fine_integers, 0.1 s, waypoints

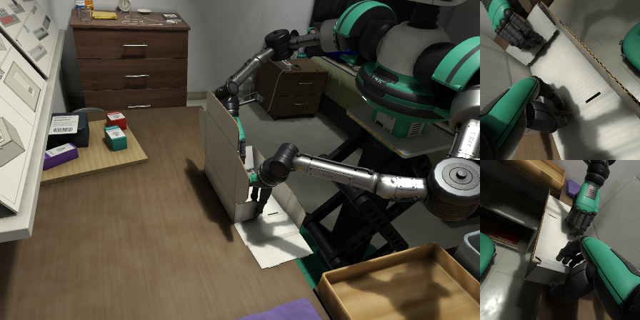R 458 -123 802, -8 13 -99, 18 98 12, 43, tips 15 19 124, 21 77 126, 4 78 125, -13 79 122, -27 78 110. L 491 99 786, 13 20 -97, -7 98 19, 25, tips 15 -34 125, 20 -46 120, 4 -102 124, -13 -107 121, -28 -103 103. Base. Camera 823 692 1402, -34 -75 -56, -93 34 11
45806,-12262,80173,-2696,-30279,-1935,4312,1459,1944,12375,2088,7692,12550,398,7820,12510,-1255,7869,12200,-2749,7825,10964,49060,9878,78562,-860,29930,2916,2525,1522,-3379,12507,1962,-4572,12017,416,-10235,12417,-1261,-10683,12144,-2809,-10328,10286,0,0,0

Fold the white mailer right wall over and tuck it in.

42003,-12459,80673,-4953,-29359,43,5822,1487,1020,12383,2087,8297,12547,450,8348,12460,-1250,8797,12098,-2742,8605,10941,49004,10098,78055,-841,29964,3170,1018,1693,-5231,11885,1977,-3479,11426,389,-10468,12535,-1265,-10698,12141,-2841,-10484,10243,-24,40,-2
